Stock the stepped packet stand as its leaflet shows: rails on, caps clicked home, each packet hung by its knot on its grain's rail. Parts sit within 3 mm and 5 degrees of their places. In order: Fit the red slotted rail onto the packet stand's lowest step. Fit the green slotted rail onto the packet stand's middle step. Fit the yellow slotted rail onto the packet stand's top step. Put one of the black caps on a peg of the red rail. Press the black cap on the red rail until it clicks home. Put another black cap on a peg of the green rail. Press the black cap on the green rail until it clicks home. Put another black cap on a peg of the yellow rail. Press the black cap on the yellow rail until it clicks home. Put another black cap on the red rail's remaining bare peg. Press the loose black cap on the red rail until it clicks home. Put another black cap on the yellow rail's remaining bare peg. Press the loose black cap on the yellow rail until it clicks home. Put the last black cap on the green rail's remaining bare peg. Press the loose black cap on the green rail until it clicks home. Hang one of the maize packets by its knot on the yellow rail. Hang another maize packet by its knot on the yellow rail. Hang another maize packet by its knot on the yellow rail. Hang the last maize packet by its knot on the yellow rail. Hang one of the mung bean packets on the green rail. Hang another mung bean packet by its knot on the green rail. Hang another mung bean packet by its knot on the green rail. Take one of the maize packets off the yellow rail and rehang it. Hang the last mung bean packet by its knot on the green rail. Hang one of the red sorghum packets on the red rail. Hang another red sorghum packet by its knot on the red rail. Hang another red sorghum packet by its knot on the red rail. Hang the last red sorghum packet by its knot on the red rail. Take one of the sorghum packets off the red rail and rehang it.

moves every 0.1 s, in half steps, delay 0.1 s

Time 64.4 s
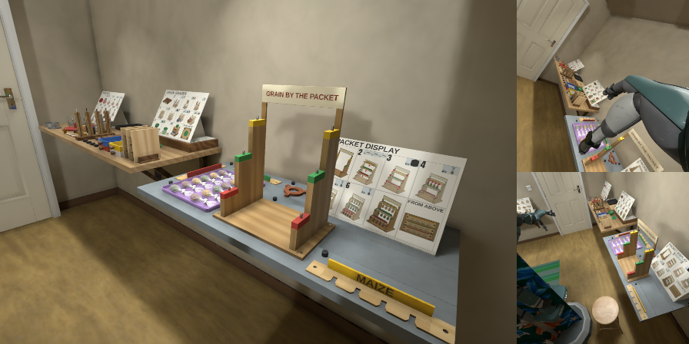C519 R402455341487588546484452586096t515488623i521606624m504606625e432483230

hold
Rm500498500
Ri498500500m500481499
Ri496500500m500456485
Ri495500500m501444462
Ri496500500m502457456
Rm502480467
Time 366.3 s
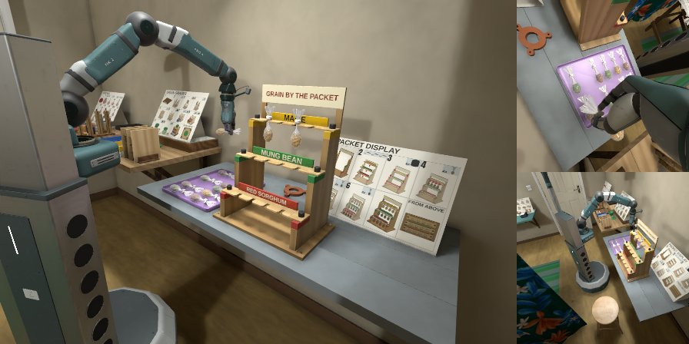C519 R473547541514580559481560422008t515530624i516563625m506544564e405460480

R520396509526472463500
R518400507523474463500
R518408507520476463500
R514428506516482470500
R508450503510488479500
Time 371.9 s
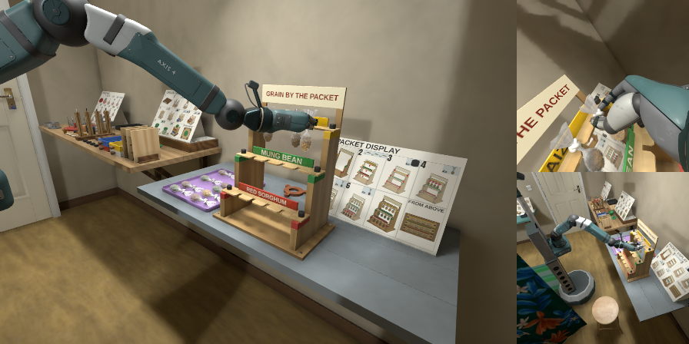C519 R537523433558519579580502440009t515530624i516563625m506545562e409473387

R520500523499498501500
R515502518499498501500t500506499i500495499
R511502514t500502500i500498500
R507504510t500499500i500501500
R503504503t500497500i500503500
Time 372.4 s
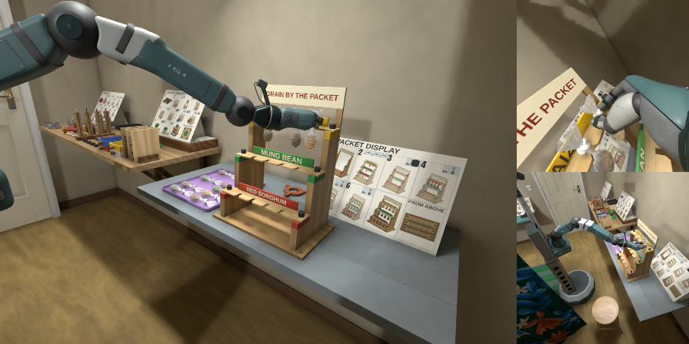C519 R542523438556522580582502442009t515530624i515563625m506545562e412478389

Rt500495500i500505500
R500500500i500504500
Ri500503500m500499504
Rt500498500i500502500m500498507
Rt500498500i500502500m500498508
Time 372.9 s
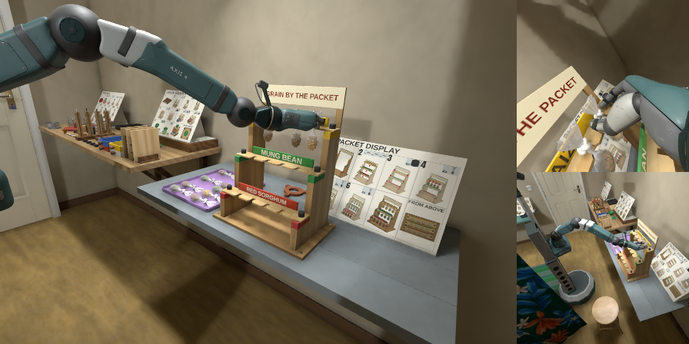C519 R542524439556522580582502442016t515525624i515568625m506545563e412479389

Rm500500506
Rm500501505
hold
hold
R487496482m500500501
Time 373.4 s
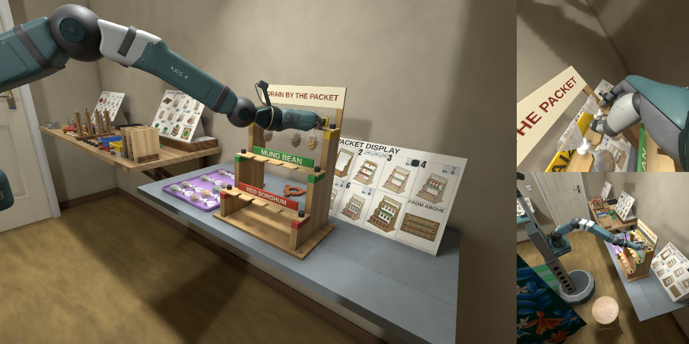C519 R542524439556522580582502442019t515524624i515571625m506543573e412479389

R473490467496502499500m500500501
R451488470480498497500
R432492483462492496500
R422498501443486494500
R418504516432478494500
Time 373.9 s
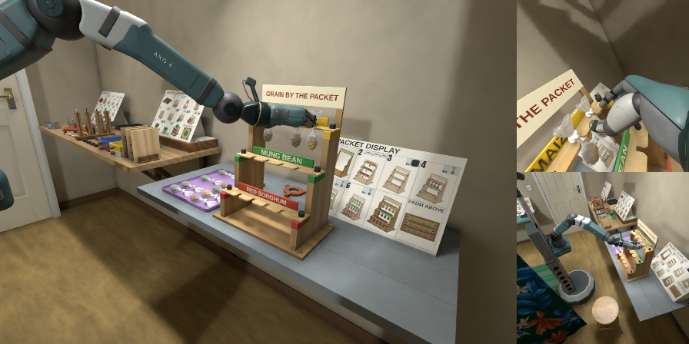C519 R532523433555532577582491444019t515523624i515571625m506543574e405468386

R412508522429474494500
R409512525431472493500
R408516524432470491500
R408518524434468493500
R405520523435464491500
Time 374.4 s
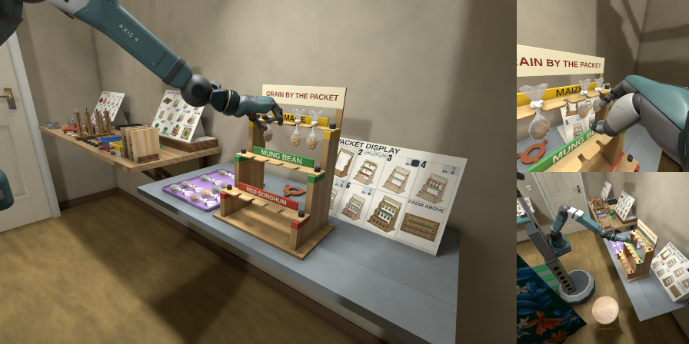C519 R509527436544571555589460481019t515523624i515571625m506544574e391454385

R402522523436462493500
R405524523439460493500
R405526523439458493500
R405528523442456493500
R405530523443454494500
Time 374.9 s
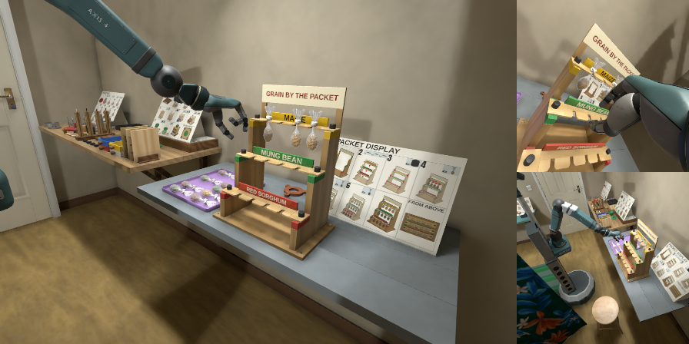C519 R483534440538591520582458538019t515523624i515571625m506544574e378446385

R404532522445452493500
R402532521446450494500
R402534518448448495500
R404534516451448495500
R404536514452446497500
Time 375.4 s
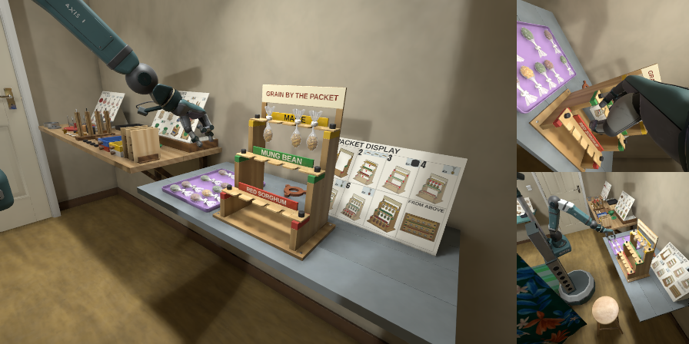C519 R458542443542590490552485584019t515523624i515571625m506544574e367441385

R405536509452444497500
R404538505453442498500
R404538502455442500500
R404538497458440500500
R404538494459440501500
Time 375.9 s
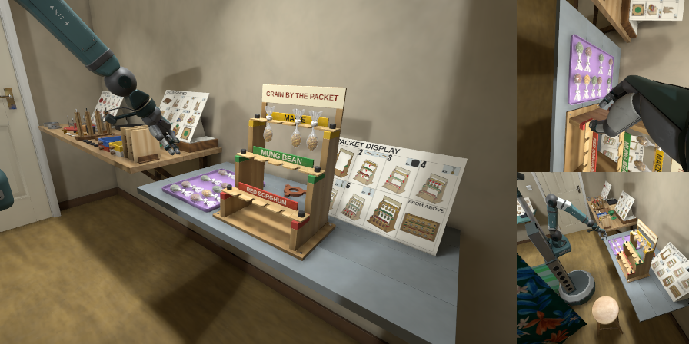C519 R433552444554581478502525597019t515523624i515571625m506544574e360439385

R404538491459440504500
R405538487460438505500
R407538485463438505500
R407538482465436507500
R408536478465436510500
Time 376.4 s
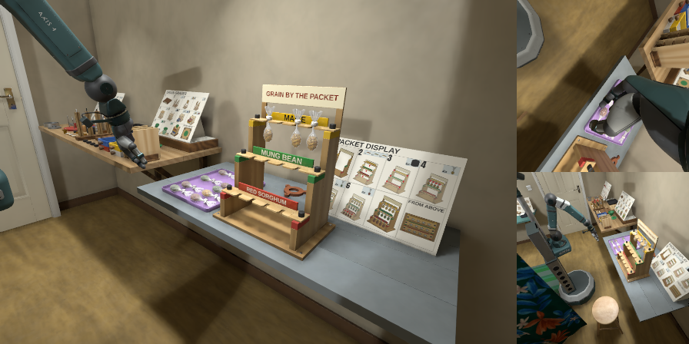C519 R409562440564575484452555568019t515523624i515571625m506544574e356439386

R410534477465436510500
R410534477466434511500
R412532477469432511500
R414532475470432513500
R417530473469432514500
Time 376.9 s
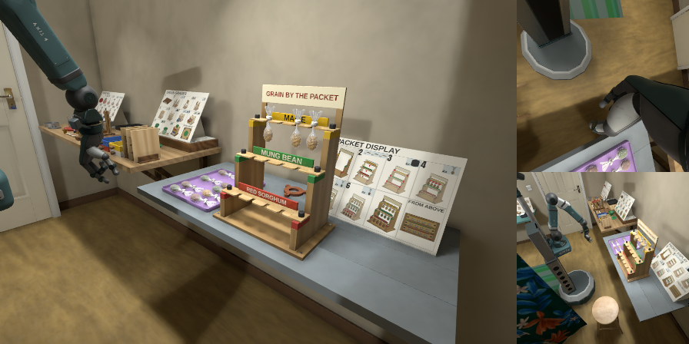C519 R385571435562578501422562508019t515523624i515571625m506544574e353439391

R420530473469432514500
R424530474470430515500
R428528473470430515500
R431528473472430517500
R434528473472430517500
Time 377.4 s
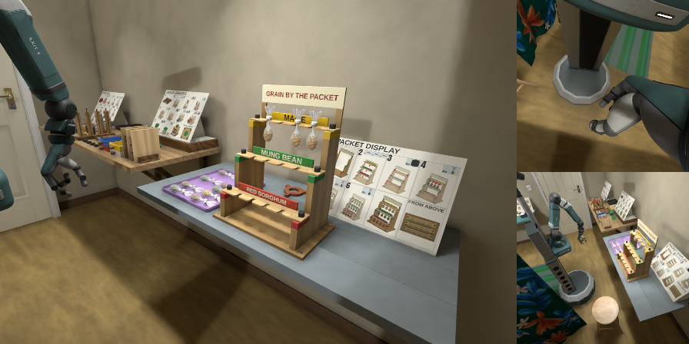C519 R361579428546588513431545443019t515523624i515571625m506544574e347442401

R435528474472430517500
R435528471472430517500
R438528469472430517500
R442526467472434517500
R449524469474442514500
